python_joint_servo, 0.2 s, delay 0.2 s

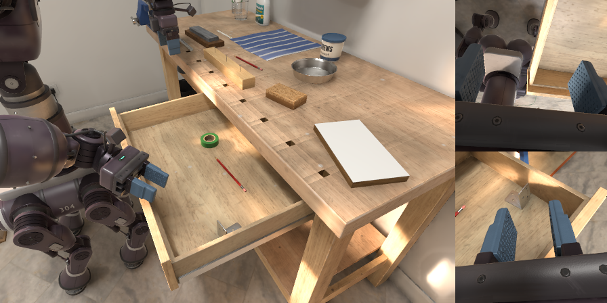R joints -41 69 -3 127 -34 -68 -69, 299 -592 158, 63 -70 -33, -72 -69 11, 38. L joints 87 26 -74 100 -100 89 -89, 509 -78 261, 0 0 -100, 0 -100 0, 94. Torso joints 229. Camera 264 -1020 587, 33 69 -65, 89 -45 -2
right.servo_j([-0.721, 1.199, -0.059, 2.211, -0.592, -1.192, -1.197])
right.gripper.move(0.038)
left.servo_j([1.517, 0.454, -1.291, 1.750, -1.737, 1.551, -1.549])
left.gripper.move(0.094)
torso.move(0.229)

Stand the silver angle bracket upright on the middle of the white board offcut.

right.servo_j([-0.542, 1.195, -0.036, 2.143, -0.196, -1.245, -1.252])
